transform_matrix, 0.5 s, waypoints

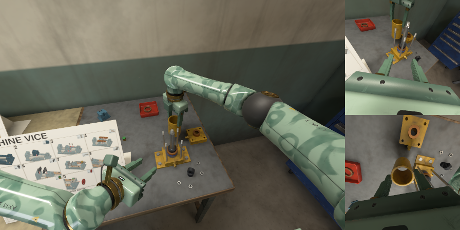R 582 -130 148, -1 1 -100, -90 -43 0, 60. L 369 16 173, 62 -62 -49, -71 -70 0, 48. Base. Head -13 44. Camera 128 -18 620, 71 -16 -69, -22 -98 0
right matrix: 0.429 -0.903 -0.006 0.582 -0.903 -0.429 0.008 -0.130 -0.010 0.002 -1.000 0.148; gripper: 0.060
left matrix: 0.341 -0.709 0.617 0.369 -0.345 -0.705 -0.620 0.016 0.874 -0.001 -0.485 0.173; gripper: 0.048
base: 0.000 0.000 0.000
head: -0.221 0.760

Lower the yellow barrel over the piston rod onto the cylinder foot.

right matrix: 0.200 -0.980 0.002 0.554 -0.980 -0.200 0.005 -0.121 -0.005 -0.003 -1.000 0.268; gripper: 0.050
left matrix: 0.341 -0.709 0.617 0.368 -0.345 -0.705 -0.620 0.016 0.874 -0.001 -0.485 0.173
base: 0.000 0.000 -0.001
